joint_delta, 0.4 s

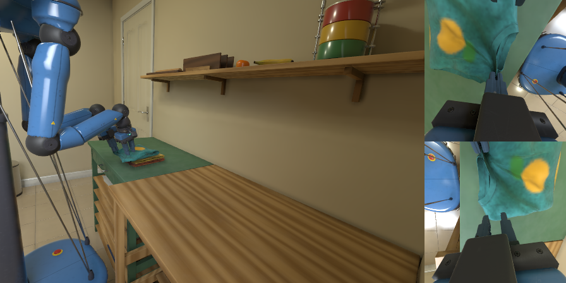R joints -10 -18 133 6 -97 -88, 369 -140 97, 29 16 -94, 94 15 31, 24. L joints -43 -11 124 -6 -94 -45, 352 -3 81, 32 -15 -94, -95 -9 -31, 3. Torso joints 697. Base. Camera -145 -1106 397, 76 61 -21, 64 -76 8

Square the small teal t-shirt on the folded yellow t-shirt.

R497557503509442523500 L500500500500500500499
